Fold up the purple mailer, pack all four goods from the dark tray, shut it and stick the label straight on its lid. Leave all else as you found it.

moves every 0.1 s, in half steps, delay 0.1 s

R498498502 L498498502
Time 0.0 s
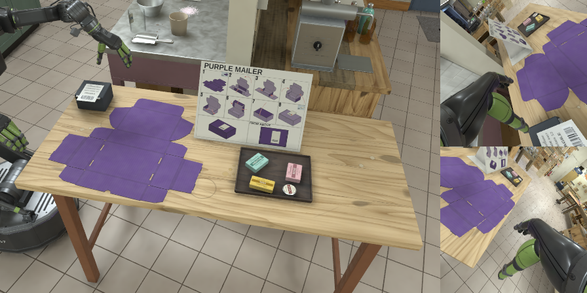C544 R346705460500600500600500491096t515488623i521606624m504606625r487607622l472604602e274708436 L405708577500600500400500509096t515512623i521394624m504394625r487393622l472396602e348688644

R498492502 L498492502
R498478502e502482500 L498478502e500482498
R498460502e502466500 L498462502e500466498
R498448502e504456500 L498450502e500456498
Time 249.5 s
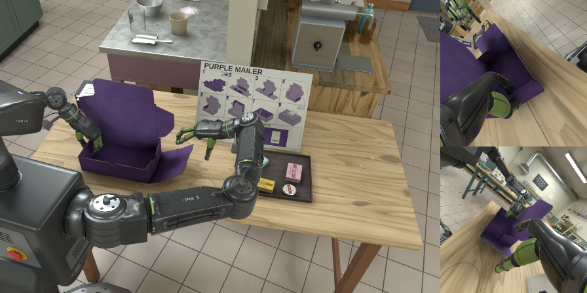C544 R489724480458590511412457518096t521490624i524605625m506607625r490540570l477539563e519690402 L393750499492600502402492520003t516464623i523446623m509445623r490457556l478458551e306697476

R500502498t494512501i500488501m500488500
R504504498t496511501m500488500
R510510497500500502500t499511500m500488500r500500499l500500499
R514516497t500509500i500493499m500488500
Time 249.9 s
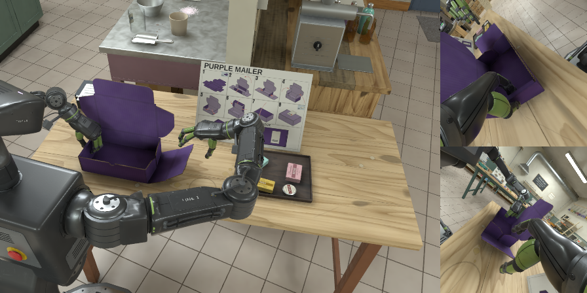C544 R490725479458590511412457518078t515500625i524592626m506595625r490540567l479539560e519690402 L393750499492600502402492520003t516464623i523445623m509445623r490457556l478458551e306697476

R516518496500500502500t500510500i500491500m500488500
R515518494502500504500t500510500i500490500m500488500
R515520494t500509500i500490500m500490500
R517520494500500502500t500508500i500491500m500495500
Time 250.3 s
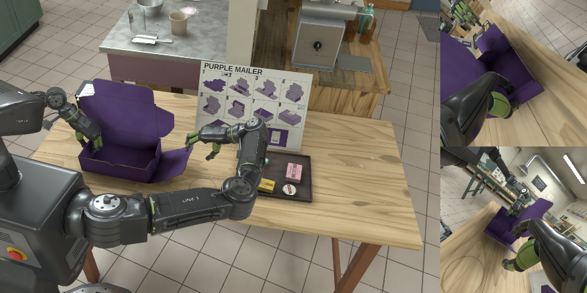C544 R494730479456589512413454518054t515512625i524583626m506580625r490540566l479539560e519693402 L393750499492600502402492520003t516464623i523445623m509445623r490457556l478458551e306697476

R518518496500500502500t500502500i500495500m500496500
R515520494500500502500t500502500i500497500
R512522495500500502500t500504499i500497499m500497499
R508522497t500502500i500499500m501500500
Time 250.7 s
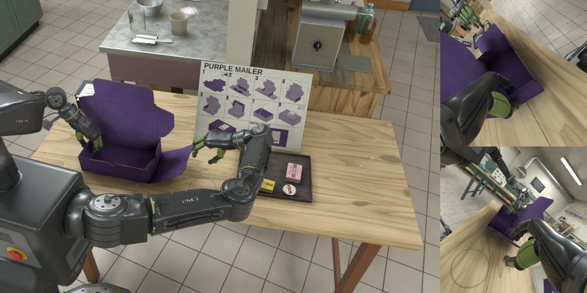C544 R498734478454588512414453518043t515517625i524576626m506575625r490540566l479539560e518695403 L393750499492600502402492520003t516464623i523445623m509445623r490457556l478458551e306697476

R504524500t500501500
R500524500i500501500
R496526498
R496526498
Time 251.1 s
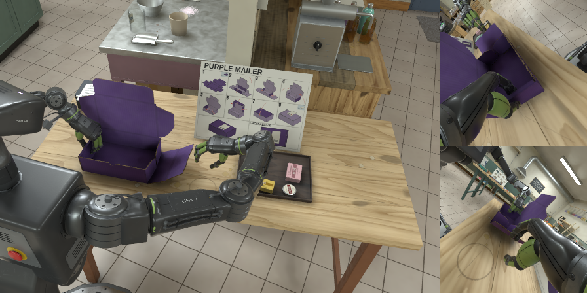C544 R499740478454588512414452518041t515518625i524575626m507575625r490540566l479539560e517698404 L393750499492600502402492520003t516464623i523445623m509445623r490457556l478458551e306697476

R496524500 Lt505462478
R496524500
R496518498
R498510498
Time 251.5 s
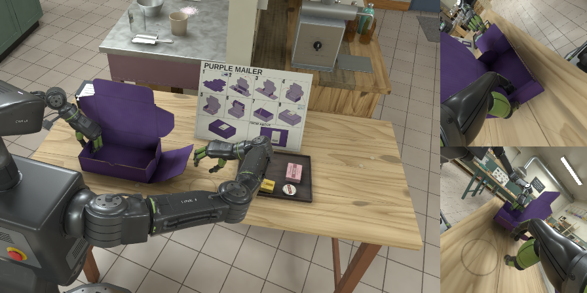C544 R498746478454588512414452518041t515518625i524575625m507575625r490540566l479539560e516700405 L393750499492600502402492520003t516464623i523445623m509445623r490457556l478458551e306697476

R498504500
hold
hold
hold
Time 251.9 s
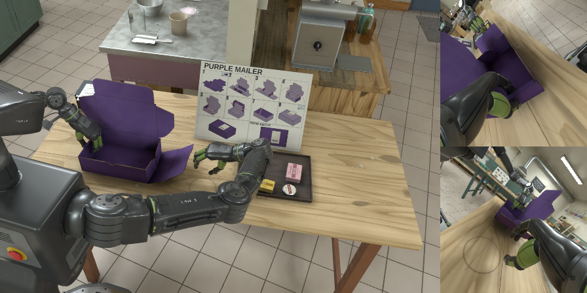C544 R498747478454588512414453518041t515518625i524575625m507575625r490540566l479539560e516700405 L393750499492600502402492521003t516464623i523445623m509445623r490457556l478458551e306697476

hold
hold
R498496498
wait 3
R484500498498498500500t500494500i500506500m499506500
R470500497496498502500 Lt506461477i498512495
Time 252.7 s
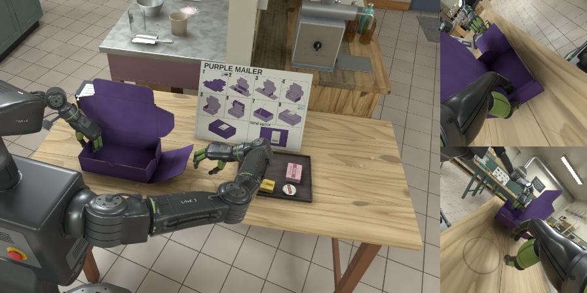C544 R497747478454588511414453518043t515518625i524576625m507576625r490540566l479539560e516700405 L393750499492600502402492521003t516464623i523445623m509445623r490457556l478458551e306697476

R460490502498498504500
R460474506501500508500i500502500m500502500e499514492
R459466508503500510500
R457464509503500512500
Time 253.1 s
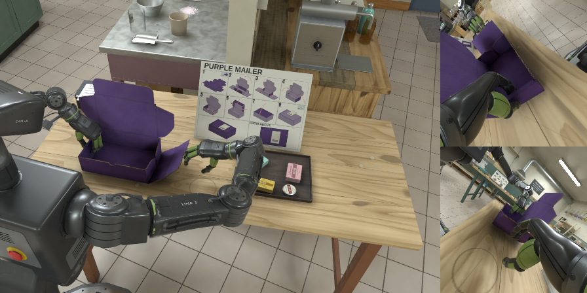C544 R489743479449586511416448517053t515513625i524581625m506581625r490540566l479539560e516702403 L393750500492600502402492521003t516463623i523445623m509445623r490457556l478458551e306698476

R455462509503500512500e498512496
R453462509501500510500
R449466509500500502500m500501500
R445470512500500496500
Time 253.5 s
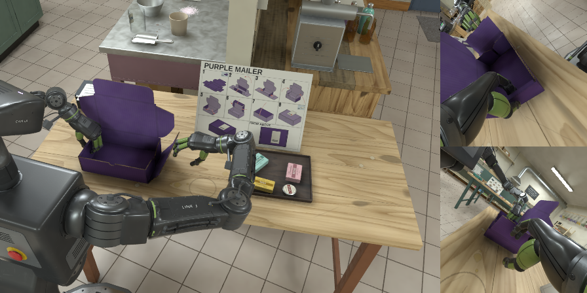C544 R479735481445583511419444517053t515513625i524581625m506581625r490540566l479539560e516704403 L393750500492600502402492521003t516463623i523445623m509445623r490457556l478458551e306697476

R445474512499500494500
R443478512499500494500m501502500
R441484512499500494500e499488510
R439492513499500494500e496494517
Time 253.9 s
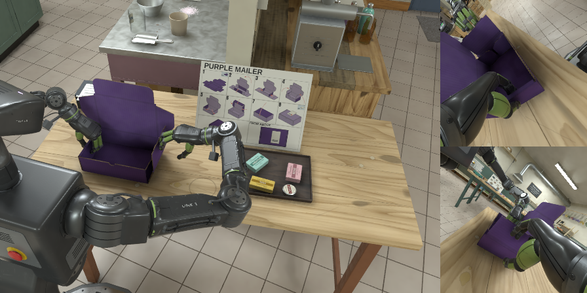C544 R467731483449585511417448517054t515512625i524581625m507582625r490540566l479539560e516702405 L393750500492600502402492521003t516463623i523445623m509445623r490457556l478458551e306698476

R441502510499500494500e492504519
R443512510m500501500e490508517
R447520510500500498500
R449524509500500498500
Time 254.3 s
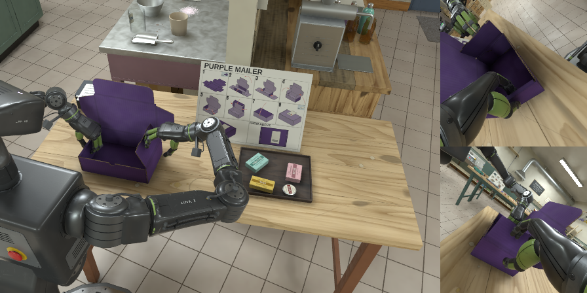C544 R455734486451587510415450517053t515512625i524580625m507582625r490540566l479539560e514703408 L393750500492600502403492521003t516463623i523445623m509445623r490457556l478458551e306697476

R466516506m499501500
R486506501i500502500
Ri500502500
hold
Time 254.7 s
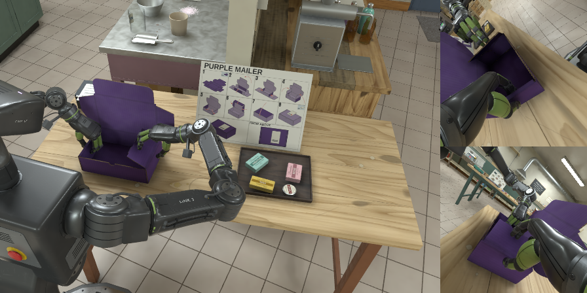C544 R451736487452587510415451518054t515512625i524581625m506582625r490540566l479539560e512704410 L393750500492600502402492521003t516463623i523445623m509445623r490457556l478458551e306697476

R496504500499500494500t500506500i500494501m500495501
R484526502495500470500t500512499i500488500m500489500
R474548505489500449500t500512500
R478540504488500445500t500504500m500490500
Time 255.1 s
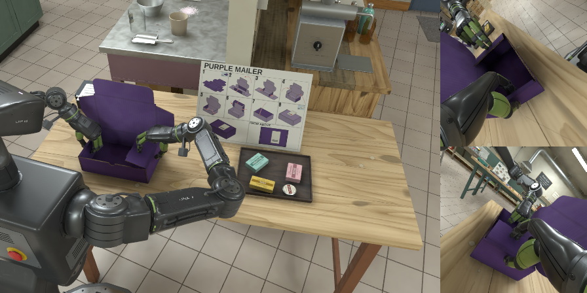C544 R449742487469595506407469519038t515520624i524573626m506575625r490540566l479539560e511701414 L393750500492600502402492521003t516463623i523445623m509445623r490457556l478458551e306697476

R488520503491500451500t500498500i500495500m500495500e488454539
R494512501492500459500t501507498i500497499m500498499e488456536
R498512500492500465500r500500498l500500498
R502512498493500471500
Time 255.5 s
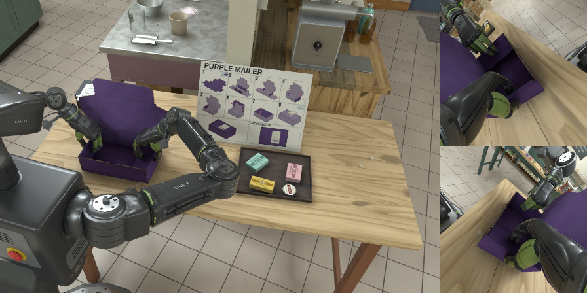C544 R448745487500600500402500520032t515522624i524569625m506570624r490540566l478539559e508693422 L393750500492600502402492521003t516463623i523445623m509445623r490457556l478458551e306698476

R502512498495500474500r500501498
R504512498496500478500t500503500i499498500m500499500l501500499
R504510498496500482500t500503500i499497500r500501499
R504508498497500486500m500498500
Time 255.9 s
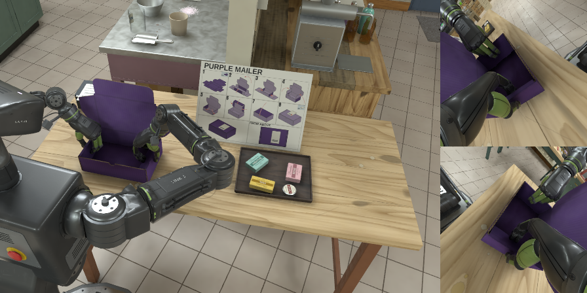C544 R449748487516599496403517520028t516525623i523568625m506570624r490541564l479539558e505690426 L393750500492600502402492521003t516463623i523445623m509445623r490457556l478458551e306698476

R504504498499500488500t500503500i500497500
Rt500503500m500498500r500500499l500500499
R504502498t500503500i500497500m500498500
Rt500503500i500497500
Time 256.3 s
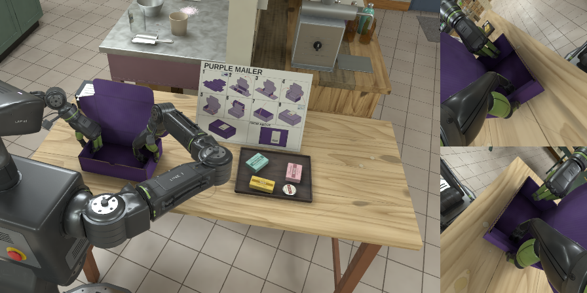C544 R450748487521598496404522520024t516527624i523566625m506568624r490541563l479539557e505689427 L393750500492600502402492521003t516463623i523445624m509445623r490457556l478458551e306698476

Ri500496500m500498500
Rt500503499m500498500
R504500498500500504500t500504499i500496499m500498500
R508500497501500508500m500498500
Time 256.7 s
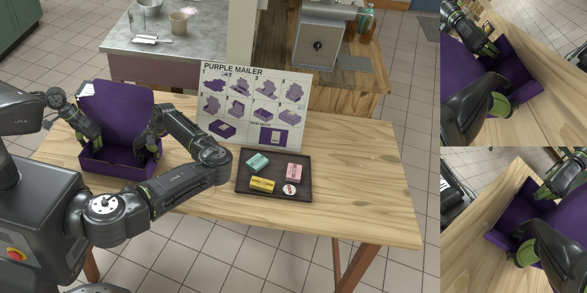C544 R450748487521598496404521520021t516529623i524565625m506566624r490541563l479539557e505689427 L393750500492600502402492521003t516463623i523445624m509445623r490457556l478458551e306698476

R510502497501500508500t500505499i499495499m500497500
R510502497501500508500m500497499
R508500497501500506500i499494499
Rm500496499r500500499
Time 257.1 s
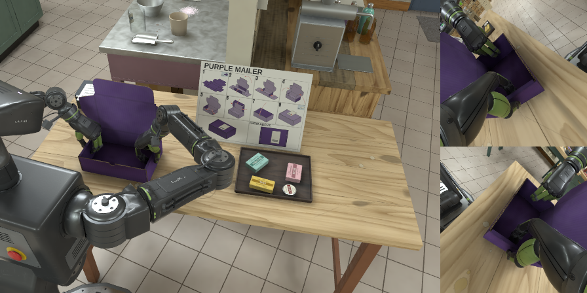C544 R451748487515599497403515520019t516531623i524565625m506566625r490541563l479539557e506690424 L393750500492600502402492521003t516463623i523445624m509445623r490457556l478458551e306698476

hold
Rt500503499i499493498 Lt507461476m496514494
Rt500504499i499492498m500495498l500501499
Rt500505499
Rt500506499i499491498m500494498
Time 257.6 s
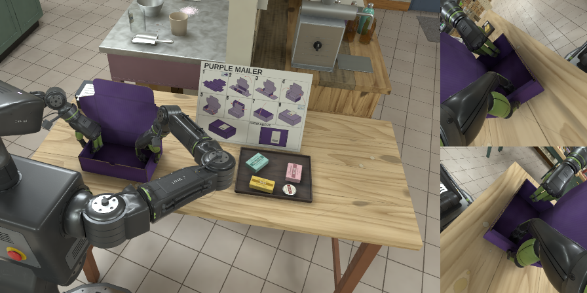C544 R451748487515599497403515520018t516532623i524565625m506565625r490541562l479540556e506691424 L393750499492600502402492521003t516463623i523445624m507444624r490457556l478458551e306698476

Rt501508498
Rt501509498m499494498r500501499
R506502495t501510497i499491497m499494497
R508502495t501513496i498489496m499491497l500500499
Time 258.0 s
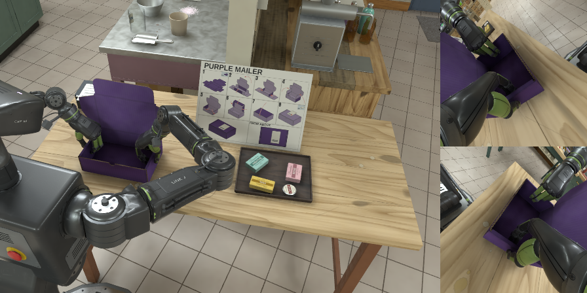C544 R451748487515599497403515520017t516532623i524564625m506565624r490541561l478540556e507691424 L393750499492600502403492521003t516463623i523445624m507444624r490457556l478458551e306698476

R510502497t501513496i498488496
R512502497t502514496m500490497r500500499
Rt502515495i499487496
Rt502516495i499486496m500489496
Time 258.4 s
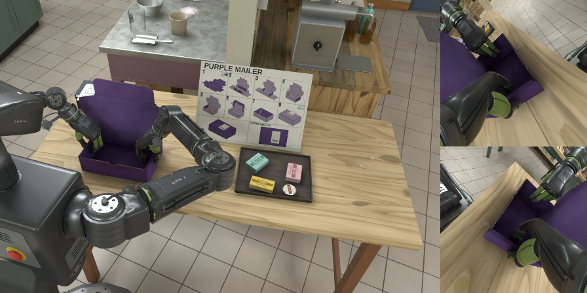C544 R451748487514599497403515520016t516533623i523564625m506565625r490542561l478540555e507691424 L393750499492600502403492521003t516462623i523444624m507444624r490457556l478458551e306698476

Rt502516494m499488495r500500499l501500499
R508502495t502517494i498485495m499487495
Rt502518494i497484495 Lt506462477
R510502495t502519493m500486494
R512502495t502520492i497483494r499501499
R513502495t503521492m499485494l500501499
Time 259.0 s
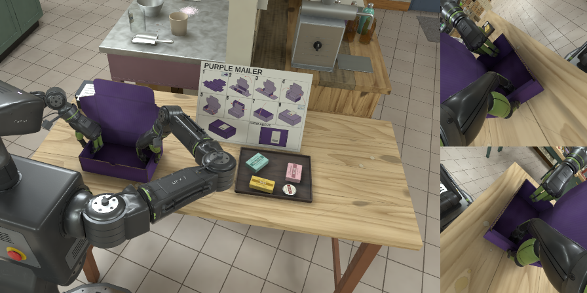C544 R451748487514599497403514520016t516534623i524564626m506565625r490541560l479540554e507691424 L393750499493600502403492521003t516462623i523444624m507444624r490457556l478458551e306698476

Rt503522491i497482493m499485493
hold
Rt503523490i498481493m499483493r500500499
Rt503524490i498480493l500500499
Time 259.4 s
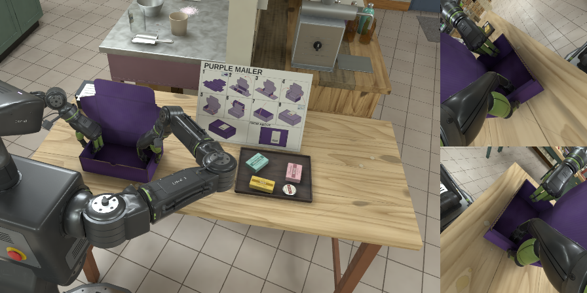C544 R452748487514599497403514520015t516534623i523564625m506565625r490542559l478541553e507691423 L394750499493600502403492521003t516462623i523444624m507444624r490457556l478458551e306698476

Rt503525489i498480492m499482492
Rt503521492i498483494m500485494
R508502497t501508497i499494498m500494498
R504502498t500499500i500501500m500501500l500500501
R500502498t500497500i499503500m499503500
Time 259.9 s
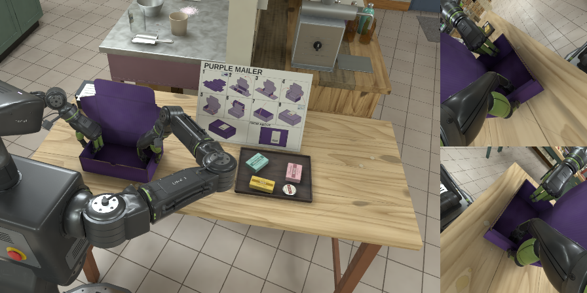C544 R452748487514599497403514520016t516534623i524565625m507565625r490542558l478541552e507691423 L394750499493600502403492521003t516462623i523444624m507444624r490457556l478458551e306698476

R496502498t500496500i500503500m500504500
R496502498m500503500
Ri500501500
Rm500501500
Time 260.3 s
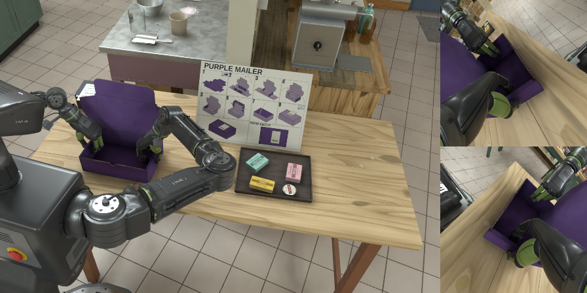C544 R451749487515599497403515520024t516530623i524569626m506569625r490542558l478541553e507691424 L394750499492600502403492521003t516462623i523444624m507444624r490457556l478458551e306698476

hold
Rt499500501m500496500r500498508l501498507
hold
Rt499501501i500499500m500501500
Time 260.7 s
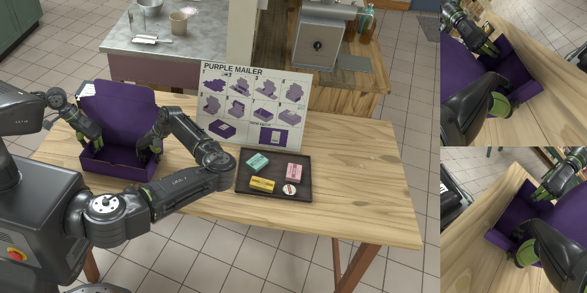C544 R451749487515599497403515520024t515529624i524569626m506568625r490540564l478539558e507691424 L394750499492600502403492521003t516462623i523444624m507444624r490457556l478458551e306698476

Rt500502501m500501500
Rt500503501 Lt505463478i498514494
Rt500504500
Rt500503500
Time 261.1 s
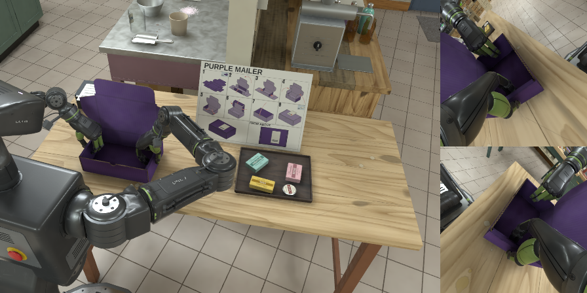C544 R451749487515599497403515520023t515531625i524569626m506570625r490540566l479539560e507691424 L394750499492600502403492521003t516462623i524444624m507444624r490457556l478458551e306698476

Rt501513496i499491498m500493498r500500499l500500499
Rt503528488i498484495m499486494r500500497l501500497
Rt505539479i497477492m499480491
Ri497480493r500500497
Rt505537480r500500497l501500497
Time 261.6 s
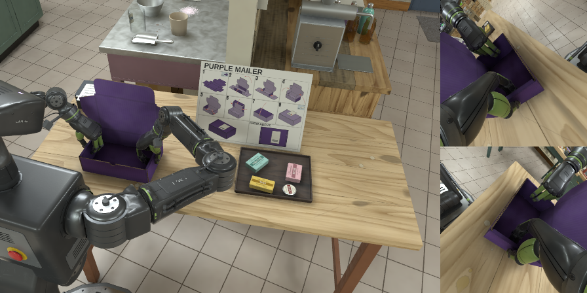C544 R452749487515599497403515520015t515535624i523565625m506566624r490540563l479539557e507691424 L393750499492600502402492521003t516462623i524444624m507444624r490457556l478458551e306698476

hold
Rm500486494r500500497
R492496501i499486495m500490497r500501497l500500498
R494496501
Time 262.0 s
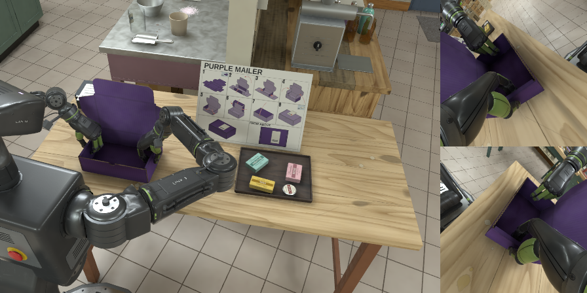C544 R452749486515599497403515520004t515540622i522559623m506559622r490540560l479539555e507691424 L393750499492600502403492521003t516463623i524445624m507445624r490457556l478458551e306698476

R496496500t505532482m499490496r500501497l500500498
R498496498
hold
R498498498r500501499l500501499
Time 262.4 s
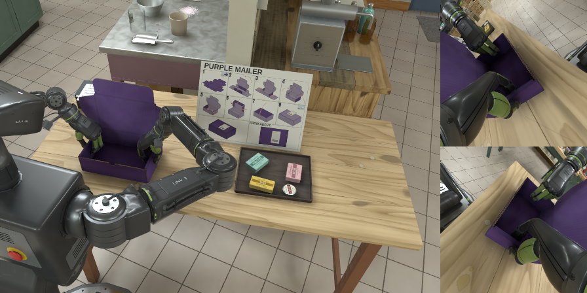C544 R452749486515599497403515520003t515541622i523559624m506559623r490541557l479540552e507691423 L393750499492600502402492521003t516463623i524445624m507444624r490457556l478458551e306698476

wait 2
R496500500500500504500i498485494r499501499l500501499
R496502500503500508500t503526487i499489496m500493497
R496506498503500508500t502519492i499493497m500497499r500501499l500501499
R496510498503500508500t501514494i500496498m500499500
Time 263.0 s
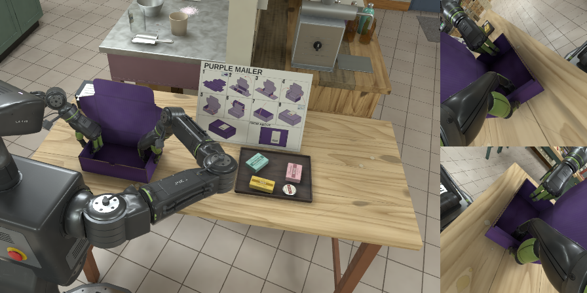C544 R452749487511599498403511520004t515540622i523559624m506559622r490542556l478541551e508692422 L393750499492600502403492521003t516463623i524445624m507445624r490457556l478458551e306698476

R496516498501500508500t501511496i500497499m500501501r500501500
R496518498t500509497i500499500m500502501
R496518498498500502500t500507498e496504504 Li496514494m498513494
R496522498t500507498i500501500
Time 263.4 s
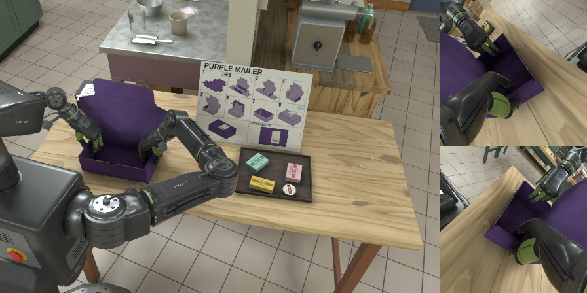C544 R452750487507600499402507521006t515538623i523559624m506561623r490543555l478542551e508693421 L393750499492600502403492521003t516463623i524445624m507444624r490457556l478458551e306698476

Rt500507498
Rt501507498
Rm500501500
Rt501507498
